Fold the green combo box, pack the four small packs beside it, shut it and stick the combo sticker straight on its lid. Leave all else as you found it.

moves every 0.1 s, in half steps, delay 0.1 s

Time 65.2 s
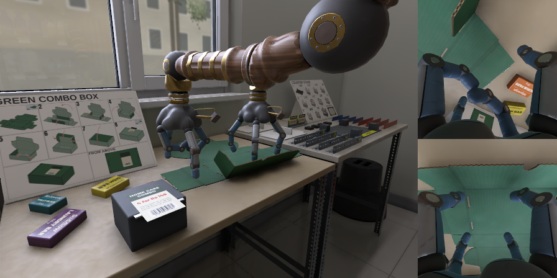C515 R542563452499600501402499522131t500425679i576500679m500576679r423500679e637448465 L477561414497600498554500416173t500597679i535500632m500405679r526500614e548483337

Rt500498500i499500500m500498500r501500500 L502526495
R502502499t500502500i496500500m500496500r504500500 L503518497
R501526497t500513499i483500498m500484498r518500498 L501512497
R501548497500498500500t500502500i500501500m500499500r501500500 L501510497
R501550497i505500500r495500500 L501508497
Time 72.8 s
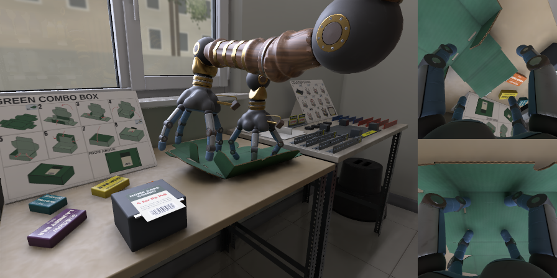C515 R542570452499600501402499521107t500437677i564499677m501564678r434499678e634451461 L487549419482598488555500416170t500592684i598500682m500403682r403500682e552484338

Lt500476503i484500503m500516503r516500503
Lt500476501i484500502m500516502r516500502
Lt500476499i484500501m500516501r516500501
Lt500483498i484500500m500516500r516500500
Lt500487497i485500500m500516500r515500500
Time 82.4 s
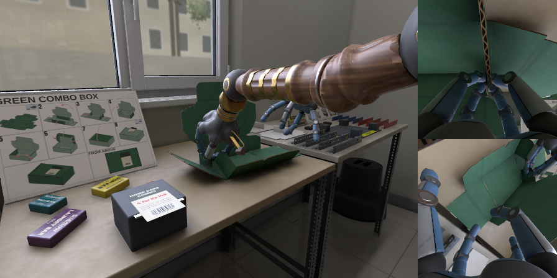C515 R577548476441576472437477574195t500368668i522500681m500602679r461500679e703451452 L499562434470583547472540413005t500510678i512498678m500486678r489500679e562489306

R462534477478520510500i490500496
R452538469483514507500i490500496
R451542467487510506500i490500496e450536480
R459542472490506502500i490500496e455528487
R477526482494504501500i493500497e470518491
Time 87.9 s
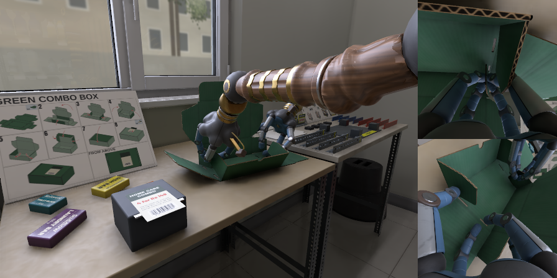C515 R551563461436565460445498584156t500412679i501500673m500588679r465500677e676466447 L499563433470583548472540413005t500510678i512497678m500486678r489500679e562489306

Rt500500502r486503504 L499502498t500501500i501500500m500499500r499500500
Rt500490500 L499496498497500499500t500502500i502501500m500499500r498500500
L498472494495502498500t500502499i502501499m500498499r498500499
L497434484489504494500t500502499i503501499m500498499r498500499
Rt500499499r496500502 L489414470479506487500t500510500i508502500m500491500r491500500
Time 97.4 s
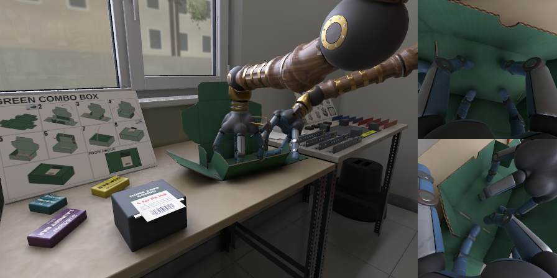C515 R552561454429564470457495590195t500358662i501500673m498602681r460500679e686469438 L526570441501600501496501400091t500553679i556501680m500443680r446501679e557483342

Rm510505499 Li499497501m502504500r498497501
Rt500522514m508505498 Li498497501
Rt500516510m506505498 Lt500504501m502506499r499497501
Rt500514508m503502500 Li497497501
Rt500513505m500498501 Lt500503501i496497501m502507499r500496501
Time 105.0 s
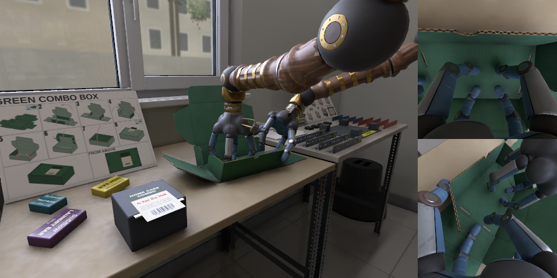C515 R549563454434565462449498586195t500391678i501500673m499613678r464499678e679469441 L519570436499600501476500403056t500537678i537500678m499462679r461500679e555483339

Lr501501500
Lm502498502
Rt500512501m501498500r494502501 Li504500502m503498502r502501500
Rt500511500m501495501r492503501
Rt500510500r489504502
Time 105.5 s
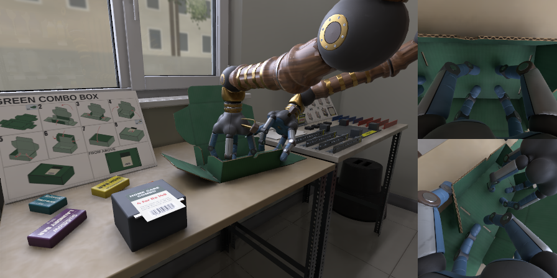C515 R549563454435565462449498586195t500399679i501500673m499613677r464499678e679469442 L519570436499600501476500403056t500538678i537500678m499462679r461500679e555483339

Rt500508499r487504503
Rt500504501r485505504
Rt500498501 Lt500502502i505500503m503498502
Rt500499502m501496502
Lr502501500
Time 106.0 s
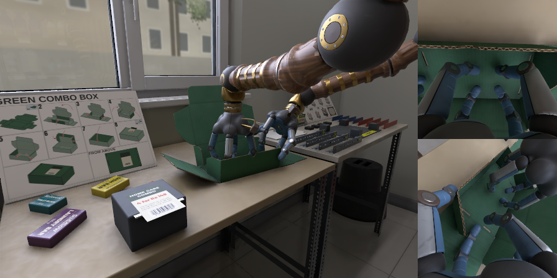C515 R549563453435566462449499586190t500403679i501500673m499612677r462500678e679469442 L519570436499600501476500403056t500537679i537500678m499462679r462500679e555483339

Lm504498502
hold
Li506500503
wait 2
Rt500498499m502495501r497500500
Rt500494498m502490503r496500501 Li507500503m505498502
Rt500491498r494500502 Lr499500501
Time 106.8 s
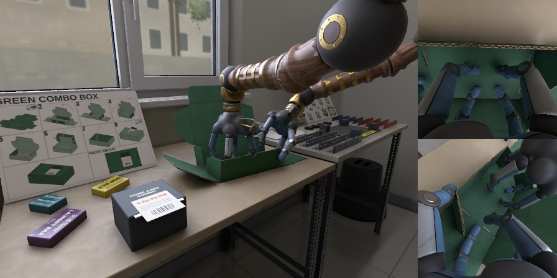C515 R549563453435565462448499586190t500401679i501500673m499611677r463499678e679469442 L519570436500600500476500403056t500537679i537500679m499462679r463500679e554483340

Rt500492498r490502503
Rt500496500r487503504
Rt500503502m501495502r485505504 Li508500502
Rt500510503r486507503 Lm505498501
Lr498499500
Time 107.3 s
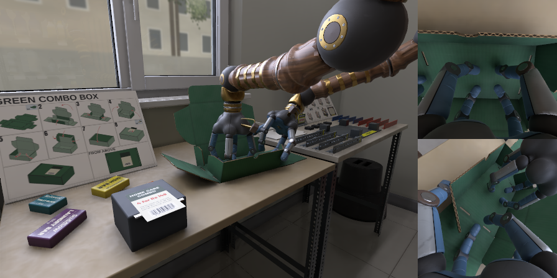C515 R549563454435565462448498586195t500393678i501500673m499607678r462499679e679469442 L519570436500600501476500403056t500537679i537500679m500462679r464500679e555483340

Rt500508501r498501500
Rt500506500r497500500 Lt500503502i507500503
Rt500504499r495500500
Rt500501499m501495501r492501501 L505532487t500504502r498500501
Rt500498500m501494502r488502503
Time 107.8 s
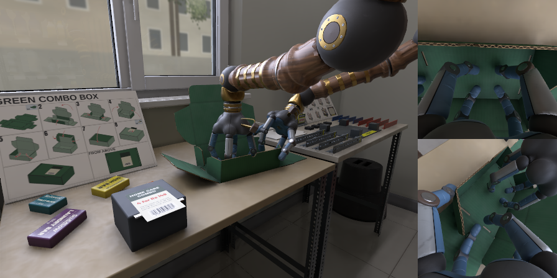C515 R549563453435565462448498585185t500402678i501500673m499607679r464499677e678469442 L519570436500600500476500403056t500537679i538500679m500462679r463500679e554483340

Rt500515501r486503504 Lm506499502
Rt500526501m502494502
Rt500523501r486504504
Rt500515500m504491502r486503503
Rm504491502r486499503 Lr498500500
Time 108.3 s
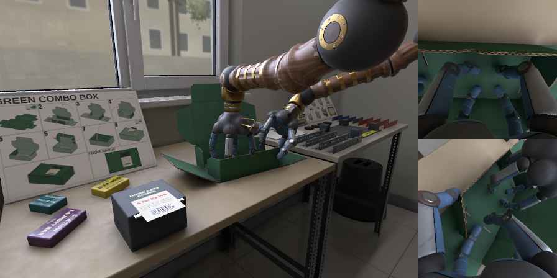C515 R549563453435566462448498585172t500412679i501500673m499604679r462503678e679469442 L519570436499600500476500403056t500537679i538500679m499462679r462500679e555483340

Rm504493502r486496504 Lm506499501
hold
Lt500504502r500500501
Lr501500500
Lm506499501
hold
Lr501500500
hold
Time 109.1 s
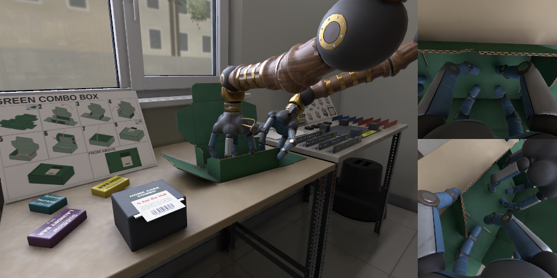C515 R549563453435566462448498585169t500412678i501500673m500600680r462502679e679468442 L519570436499600500476500403055t500537679i538500679m502463679r461500679e555483340

Lt500505502
R495504498 Lm502497502r502500500
R496500495497500503500 Li508499504m501497502
R496500491 Lm500497502
R496500486497500503500 Lm499497502
R497502482497502503500 Lm498496502
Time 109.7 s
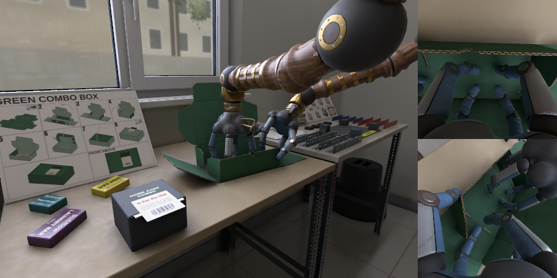C515 R549563452434565462448498586166t500414678i501500673m500599680r460504680e680469441 L519570437500600500476500403055t500538679i537500679m503463679r462500679e555483340

R498506479498504501500
R497508482498502501500r501493498 Lm497496502
R495512489t500505500m504496501r501490497 Lm497495502
Rm503495501r500490497 Lm496495502
Rm501493501r495491500 Lr501499500
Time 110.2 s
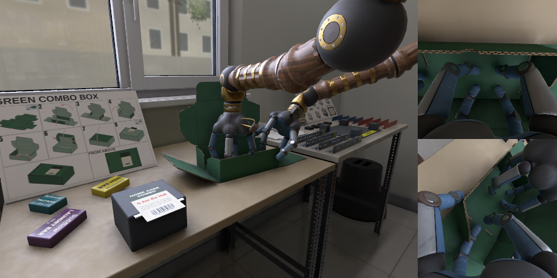C515 R550563450433565463450498587161t500420678i501500673m502601680r465499676e681469440 L519570436500600500475500403055t500538679i537500679m503463679r462500679e555483340

Rm500493502r490494504 Li509499504m495495502
Rm500493502r490499504
Lm494494502
R496510491
L503528486i510500504m494494502
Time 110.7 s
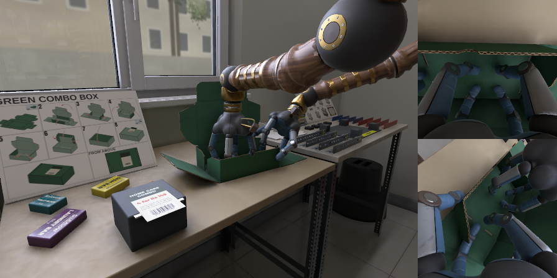C515 R549563450433565463450498587160t500420678i501500673m501599680r465496677e681470439 L519570436500600500475500403055t500538679i537500679m501463679r462500679e555483340

R497512493r493507503 L503502486
R497514493m501493501r491510503 L501470487
Rr488510503 L496432491t500501500m499498500r499500500
Rm500493501r486510504 L491406493t500497499i497500498m503503499
Rm500493501r486510504 L477412482t500496498i493500496m504504498r499501500
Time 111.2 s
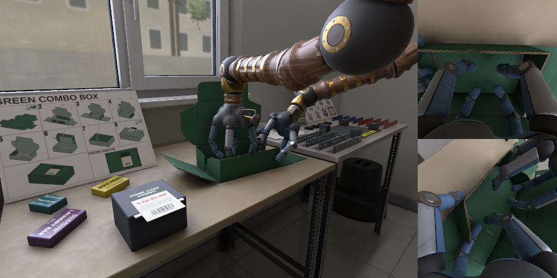C515 R549564450434566463450499587158t500421678i501500673m503598680r468500676e681470440 L519560435500600500475500403064t500541680i546500682m496458680r463499679e555484337

Rm501492501 L459428472500502500500t500497499i493500497m503504499
L439448461503504501500
L422464451i498500500
L413476444502502499500
L408482444504502498500
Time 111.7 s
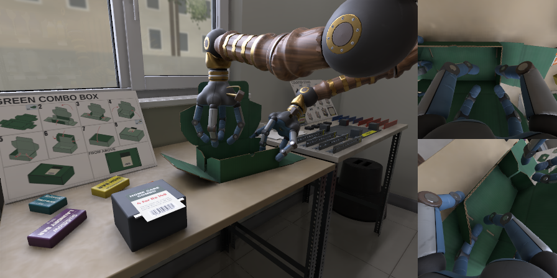C515 R549564450434566463451499587157t500422678i501500673m504598679r468502676e681469440 L504544425499600502474502404056t500538679i539500679m500462679r462500679e554485333

L406488445507502495500
L405492445505500491500
L405494447506500489500
L405496447506500489500
L409502450506498489500
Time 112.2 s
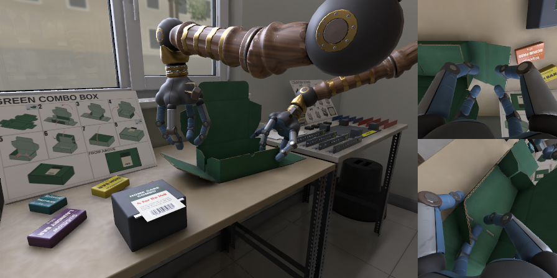C515 R549564450434566463451499587157t500422678i501500673m504598679r468502676e681469440 L479542411507599508473510404056t500538679i538500679m500462679r462500679e547485332

L416510456506496489500
L434530463503490488500
L451552473500484485500
L465570480499480483500
L474572485500480485500
